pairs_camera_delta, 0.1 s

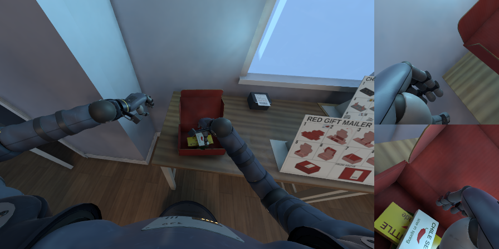R 82 49 655, 0 60 80, -22 -78 58, 94, tips 15 -8 124, 21 102 125, 4 102 125, -13 102 121, -27 100 105. L -182 -71 594, 15 30 94, -36 90 -23, 25, tips 15 -26 124, 21 -67 125, 4 -67 125, -13 -67 122, -28 -70 109. Base. Head 5 52. Camera 1441, 0 -62 -79

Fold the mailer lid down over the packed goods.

R: position x=+0 y=-13 z=-16 grip=+1 thumb thumb_x=+0 thumb_y=+0 thumb_z=+0 index index_x=+0 index_y=+0 index_z=+0 middle middle_x=+0 middle_y=+0 middle_z=+0 ring ring_x=+0 ring_y=+1 ring_z=+0 little little_x=+0 little_y=+1 little_z=-1 | L: position x=+0 y=-13 z=-16 rotation rx=-0.1 ry=+0.0 rz=+0.0 grip=-1 thumb thumb_x=+0 thumb_y=+0 thumb_z=+0 index index_x=+0 index_y=+0 index_z=+0 middle middle_x=+0 middle_y=+0 middle_z=+0 ring ring_x=+0 ring_y=+0 ring_z=+0 little little_x=+0 little_y=+0 little_z=+0 | base forward=+0 left=+0 turn_left=+0.0
